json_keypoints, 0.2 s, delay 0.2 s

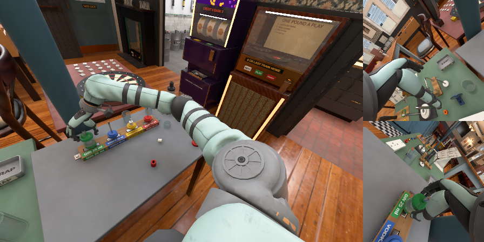R 580 -145 92, 0 -2 -100, 32 95 -2, 47, tips 13 9 105, 18 69 105, 3 69 106. L 516 205 284, 0 0 -100, -100 0 0, 81, tips 13 10 103, 18 -89 104, 3 -90 105. Base. Head -52 37. Camera 119 -69 514, 40 -63 -67, -78 -61 11
{"right": {"points": [580.7, -142.2, 212.1, 569.5, -176.6, 92.8, 591.2, -113.0, 91.4], "thumb": [13.0, 9.0, 104.8], "index": [18.2, 68.8, 105.4], "middle": [3.1, 68.8, 105.8]}, "left": {"points": [516.0, 204.8, 403.8, 465.5, 204.9, 283.9, 566.1, 205.1, 283.7], "thumb": [12.7, 10.3, 103.3], "index": [17.8, -89.0, 104.3], "middle": [3.4, -89.5, 105.2]}, "base": [0.0, 0.0, 0.000], "head": [-0.914, 0.648]}

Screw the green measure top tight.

{"right": {"points": [581.3, -142.0, 212.8, 592.8, -174.4, 93.0, 568.6, -111.7, 92.6], "thumb": [12.7, 8.3, 104.8], "index": [18.2, 68.6, 105.4], "middle": [3.1, 68.9, 105.8]}, "left": {"points": [516.3, 205.5, 403.5, 465.8, 205.6, 283.6, 566.4, 205.7, 283.4]}}
